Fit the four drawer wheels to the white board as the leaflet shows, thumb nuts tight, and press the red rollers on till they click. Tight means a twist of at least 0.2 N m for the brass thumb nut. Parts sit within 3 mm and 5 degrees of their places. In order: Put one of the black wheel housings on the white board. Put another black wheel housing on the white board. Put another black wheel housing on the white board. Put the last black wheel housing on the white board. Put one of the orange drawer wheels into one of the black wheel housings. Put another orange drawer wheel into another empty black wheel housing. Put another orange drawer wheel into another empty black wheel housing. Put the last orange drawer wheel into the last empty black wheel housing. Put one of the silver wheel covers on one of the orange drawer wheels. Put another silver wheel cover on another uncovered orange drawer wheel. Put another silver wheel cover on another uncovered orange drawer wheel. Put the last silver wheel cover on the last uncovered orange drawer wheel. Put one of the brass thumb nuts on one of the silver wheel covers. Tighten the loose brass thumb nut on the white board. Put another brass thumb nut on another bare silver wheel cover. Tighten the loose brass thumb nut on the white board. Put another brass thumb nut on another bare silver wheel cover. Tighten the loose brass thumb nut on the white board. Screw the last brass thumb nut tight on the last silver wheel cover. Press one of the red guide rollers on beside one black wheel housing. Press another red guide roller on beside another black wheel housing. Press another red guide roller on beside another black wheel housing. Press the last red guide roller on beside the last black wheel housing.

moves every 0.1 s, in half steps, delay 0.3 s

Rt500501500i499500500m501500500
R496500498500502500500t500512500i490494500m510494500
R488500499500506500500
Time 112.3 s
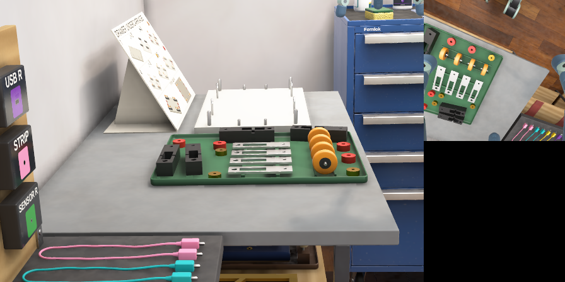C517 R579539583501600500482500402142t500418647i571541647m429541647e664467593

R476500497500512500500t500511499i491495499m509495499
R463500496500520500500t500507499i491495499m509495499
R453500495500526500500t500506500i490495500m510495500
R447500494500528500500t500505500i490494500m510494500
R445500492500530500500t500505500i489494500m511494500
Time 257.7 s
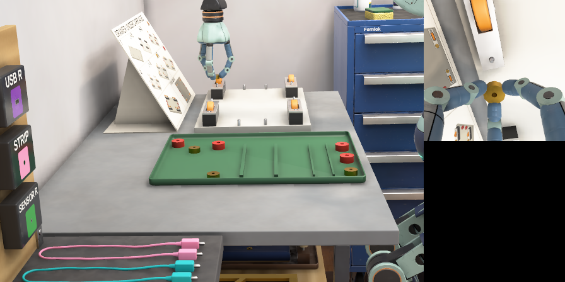C517 R498598745500600499572500430022t500481646i517510646m484509646e575507713

hold
hold
hold
R500502500
R502506502
R504510504
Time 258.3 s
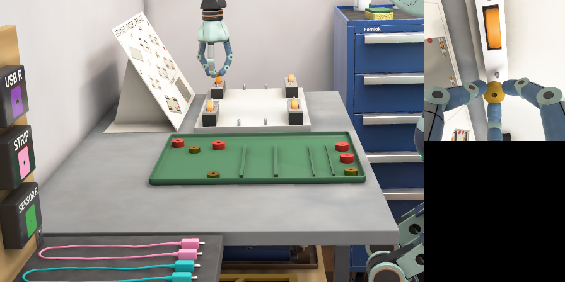C517 R498598749500600499577499436022t500481646i517510646m484509646e574510716

R505510506i488491494m511493495
R503510506
R503510506
R503508506
R502508504
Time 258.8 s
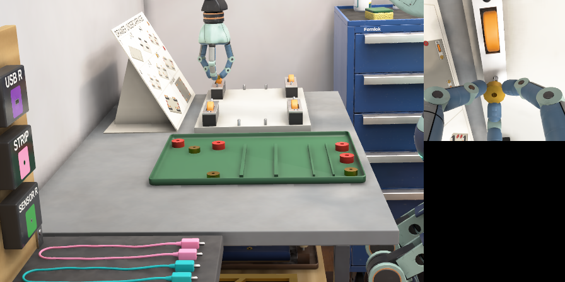C517 R499600750500600499576499436022t500481646i517509646m484509646e574510717

R502510502
R502512502
R500510500
R500510500
R500510500
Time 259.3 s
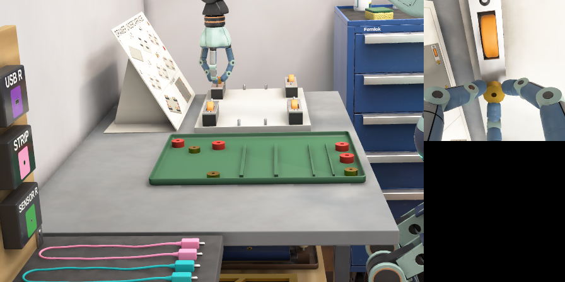C517 R500603751500600499576499436022t500481646i517509646m484509646e574511717

R500508500
hold
hold
R500504500500528500500
R500504500498562500500
R500504500498590500500
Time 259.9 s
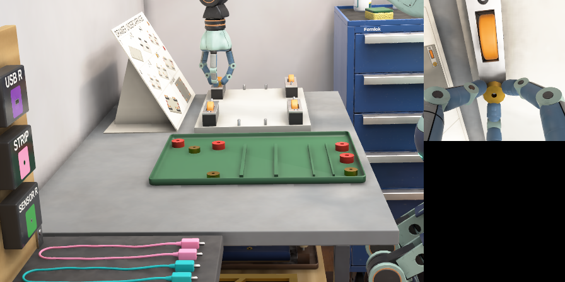C517 R500605751500600499576500436022t500481646i517509646m484509646e574512717

R500504500498608500500
R500504500500616500500
R500504500498620500500
R500504500498620500500
R500504500498620500500
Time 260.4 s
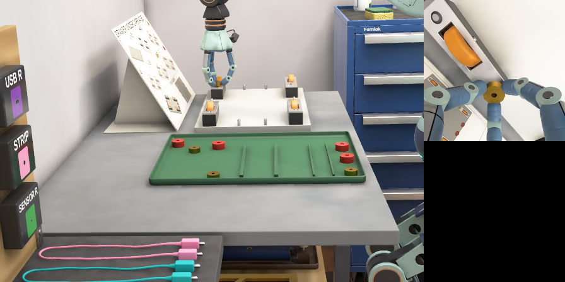C517 R500605751499600499526499403022t500481646i517509646m484509646e574511718

R500504498498620500500
R502504498498618500500
R502504498498620500500
R500504498498618500500
R500504498498618498500
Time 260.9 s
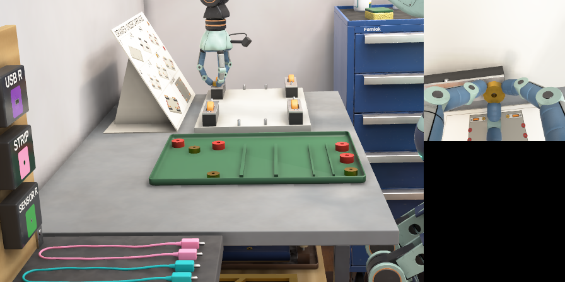C517 R500605751499600500433499426022t500481646i517509646m484509646e574511717

R500504498498620500500
R500504498498618500500
R500504498498618500500
R500504498498620500500
R500504498498618500500
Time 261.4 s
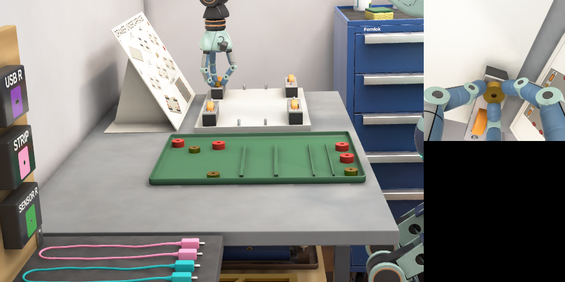C517 R500605751499600501407499537022t500481646i516509646m484509646e574511717

R500504498498618500500
R500504498500620500500
R500504498500620500500
R498504498498618500500
R498504498498620500500
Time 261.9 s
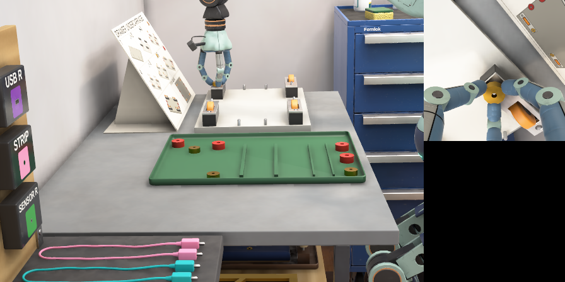C517 R500605751500600500491500600022t500481646i517509646m484509646e574512717

R498504498498620500500
R498504498500620500500
R500504498500614500500t500507497i491494496m509494496
R500504498500598500500t500503499i497498499m503498499
R498504500500574500500t500499500i501500500m499501500
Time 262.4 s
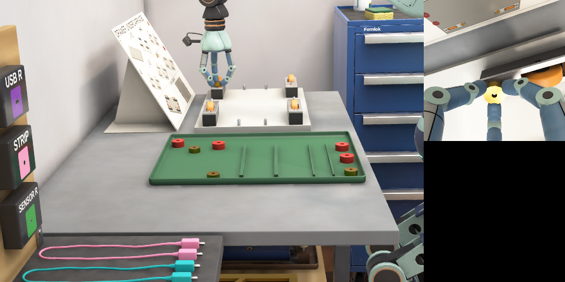C517 R500605751501600500585500552022t500481646i517509646m484509646e573512718

R498502500500516500500t500497500i502501500m497502500
R500500500500458502500
R500500500500416502500
R500500500502394500500m499500500
R500500500502386500500i501501500m498501500
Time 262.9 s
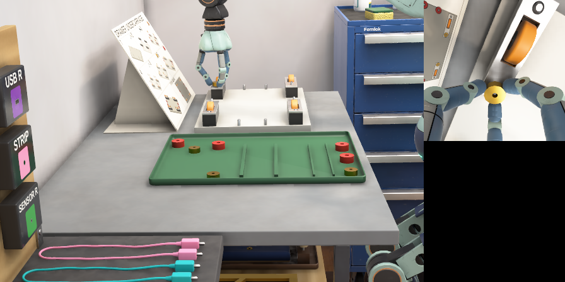C517 R500605751501600500599499486026t500479646i519510647m483511647e573512717

R500500500500384500500
R500498500500384500500t500499500
R500500500502382500500
R500500500502384500500
R500500500500384500500i500501500
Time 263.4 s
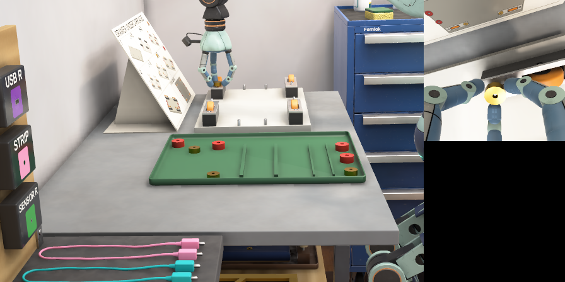C517 R500606751500600500570500572029t500478646i520511647m480512646e574512717

R500500500500384500500
R500500500502384500500
R500500500502384500500
R500500500502382498500
R500500500500382498500
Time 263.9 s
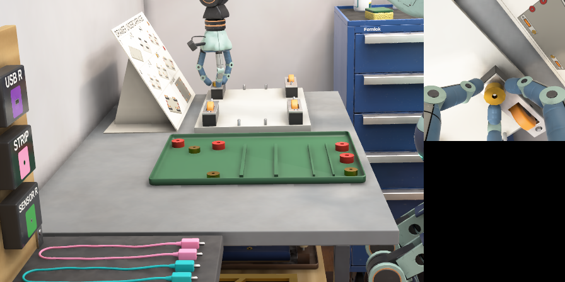C517 R500606751500600500469500595031t500477646i520512647m480512646e574511717

R500500500500384500500
R500500500500386500500
R500500500502384500500
R500500500502382500500
R500500500502384500500
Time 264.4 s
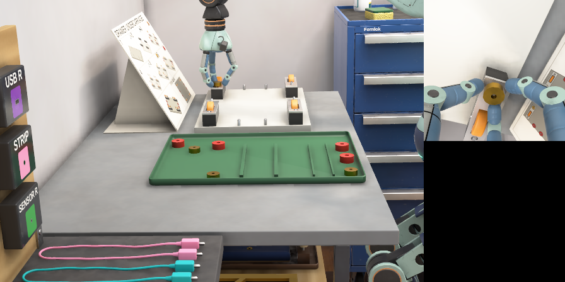C517 R500605751500600500401500516031t500477646i520512647m480512646e574511717

R500500500502384500500
R500500500500384500500
R500500500500384500500
R500500500502386500500
R500500500502384500500
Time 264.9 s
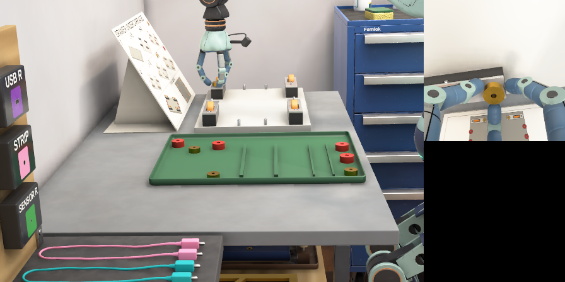C517 R500605751500600500440500420031t500477646i520512647m480512646e574511717

R500500500502388500500
R500500500502404500500
R500500500500424500500
R500504500500456500500
R500506500
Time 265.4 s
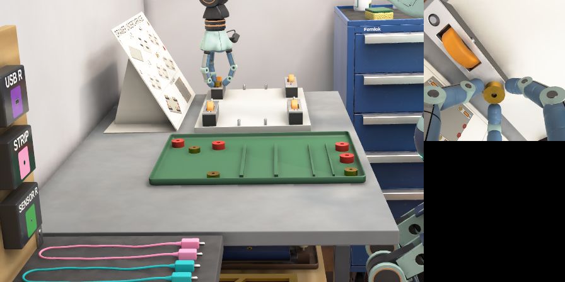C517 R500605751500600500542500409031t500477646i520512647m480512646e574511717

hold
R500502500
Rt500499501
hold
hold
R500498500
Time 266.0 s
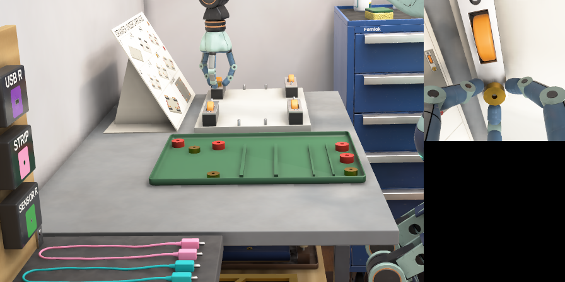C517 R500606751500600500571500430031t500477646i520512647m480512646e574512717

R500494500
hold
R500500500t500506500i496497500m504498500
hold
Rt500506500i496497500m504498500
Rt500502499i498499499m501499500
Rt500506497i493496496m505497497
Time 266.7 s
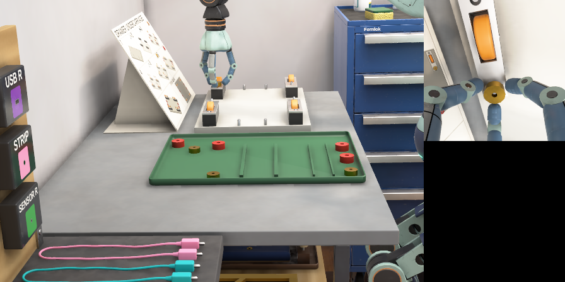C517 R500605751500600500571500430030t500477647i520512647m480512646e574511717

Rt500509495i490494494m509495495
R500500500500504500500t500508497i492495496m507496497
R500498500500528500500t500508497i491494496m507496497
R500498500500558500500
R500500500500588500500
R500500500498606500500
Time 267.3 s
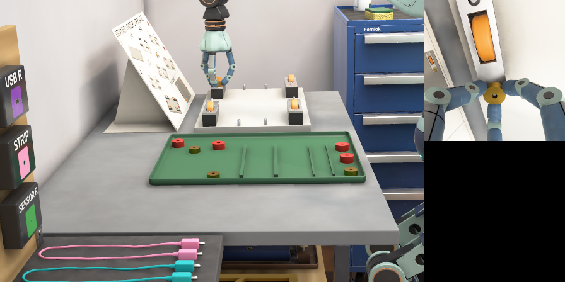C517 R500606751500600500569500427022t500481647i517510646m484510646e574511717

R502500500498616500500t500508496i490495495m507494496
R502500500500616500500t500509495i488494494m509493495
R500498500500616500500t500510495i487494493m510493494
R500498500498614500500t500511495i487493493m511493494
R500498500498618500500
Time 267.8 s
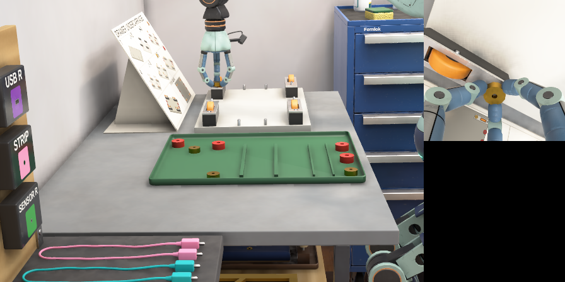C517 R500606751500600500485500401022t500481646i517509646m484510646e574512717

R500498498500616500500i487493494
R500498498500616500500
R500498498498616500500
R500500500498616502500
R500500500500616502500
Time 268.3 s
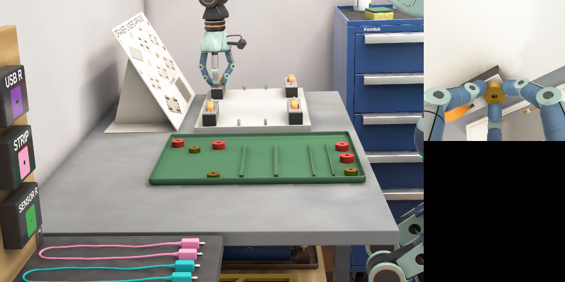C517 R500606751500600501406501467021t500481646i516509646m484510646e573512717

R500498498500616500500
R500498498498616500500
R500500500498618500500
R500500500500616500500
R500498500500616500500
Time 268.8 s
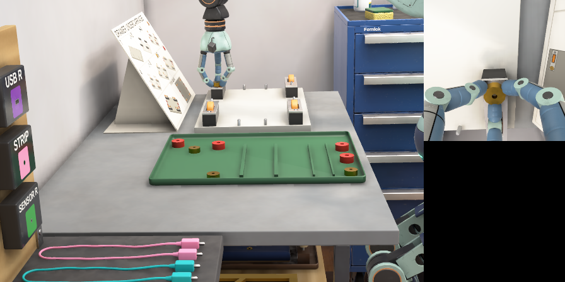C517 R500606751501600500427500568021t500482646i516509646m484510646e573512717

R500498500500616502500
R500500500500616502500
R500500500498616500500
R500500500498616500500
R500500500500616500500t500510496i487493493m510492494
